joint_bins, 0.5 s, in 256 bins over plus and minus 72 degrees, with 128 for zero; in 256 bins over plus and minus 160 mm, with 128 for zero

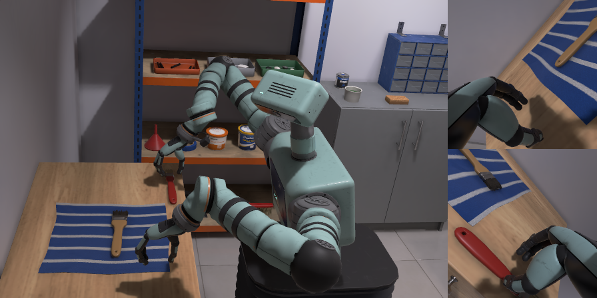R joints 123 86 -92 142 -125 86 -121, 410 -181 55, -8 0 -100, 100 4 -8, 35, tips 13 16 104, 17 63 106, 3 63 105. L joints 106 99 -76 136 102 -83 91, 455 260 80, 2 0 -100, -100 0 -2, 43, tips 13 -11 105, 18 -67 106, 4 -67 105. Torso joints 180. Base. Camera 490 1237 850, -15 -88 -45, -99 12 8

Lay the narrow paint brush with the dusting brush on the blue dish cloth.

118 125 124 132 114 124 138 110 128 128 128 128 128 128 128 128 128 128 128 128 128 128 128 128 136 128 128 128 128 128 128 128 128 128 128 128 128 128
